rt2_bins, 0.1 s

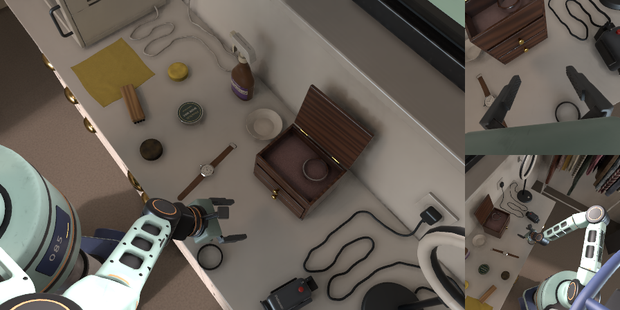R 557 108 124, 65 31 -70, 43 -90 0, 80. Camera 574 -168 1066, -4 43 -90, 99 12 1

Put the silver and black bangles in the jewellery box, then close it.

0 115 117 122 128 128 125 0
